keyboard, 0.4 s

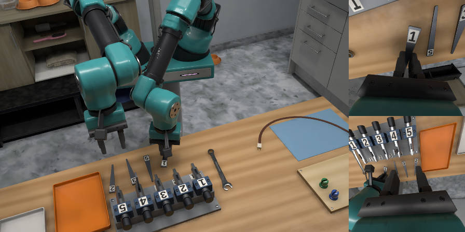R -205 604 604, 6 98 -18, -95 0 -32, 40. L -83 783 746, -6 100 2, -99 -6 10, 13. Camera 832, -5 65 76, 100 7 0

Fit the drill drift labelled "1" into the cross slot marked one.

R> d7 r2 w9 q1 l3 x6 L> d17 r50 w6 k5 e23 j16 x13
